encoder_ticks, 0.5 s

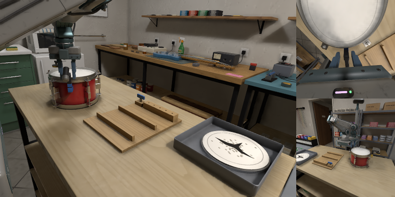R joints 16 60 85 111 -63 75 -153, 420 289 164, 0 0 -100, 90 -44 0, 36. Torso joints 572. Base. Camera 198 -491 381, 60 70 -37, 77 -63 6
2228,2729,3012,3312,1331,2904,302,36,572,0,0,2048

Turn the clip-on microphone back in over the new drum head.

2228,2729,3012,3312,1331,2904,302,0,572,0,0,2048
